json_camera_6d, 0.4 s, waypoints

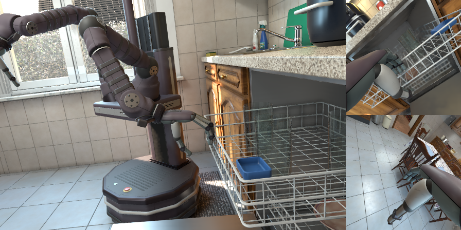R -649 -104 896, 12 97 23, -70 25 -67, 114, tips 15 -24 137, 21 109 141, 4 109 141, -13 110 136, -28 111 118. L 81 99 766, 53 83 16, -85 50 20, 59, tips 15 -5 140, 21 -79 141, 3 -78 140, -12 -80 136, -27 -83 121. Camera 937, -12 -97 -23
{"right": {"position": [-0.649, -0.104, 0.896], "rotation": [0.705, 0.078, -0.705, -0.698, 0.246, -0.672], "gripper": 0.114, "thumb": [0.015, -0.024, 0.137], "index": [0.021, 0.109, 0.141], "middle": [0.004, 0.109, 0.141], "ring": [-0.013, 0.110, 0.136], "little": [-0.028, 0.111, 0.118]}, "left": {"position": [0.081, 0.099, 0.766], "rotation": [-0.085, 0.241, -0.967, -0.845, 0.497, 0.198], "gripper": 0.059, "thumb": [0.015, -0.005, 0.140], "index": [0.021, -0.079, 0.141], "middle": [0.003, -0.078, 0.140], "ring": [-0.012, -0.080, 0.136], "little": [-0.027, -0.083, 0.121]}}

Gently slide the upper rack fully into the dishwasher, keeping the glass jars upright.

{"right": {"position": [-0.649, -0.104, 0.895], "rotation": [0.705, 0.078, -0.705, -0.699, 0.246, -0.671], "gripper": 0.114, "thumb": [0.015, -0.024, 0.137], "index": [0.021, 0.109, 0.141], "middle": [0.004, 0.109, 0.141], "ring": [-0.013, 0.110, 0.136], "little": [-0.028, 0.111, 0.118]}, "left": {"position": [0.169, 0.087, 0.764], "rotation": [-0.086, 0.241, -0.967, -0.845, 0.496, 0.199], "gripper": 0.066, "thumb": [0.015, -0.005, 0.140], "index": [0.021, -0.079, 0.141], "middle": [0.004, -0.093, 0.141], "ring": [-0.012, -0.080, 0.136], "little": [-0.027, -0.082, 0.120]}}
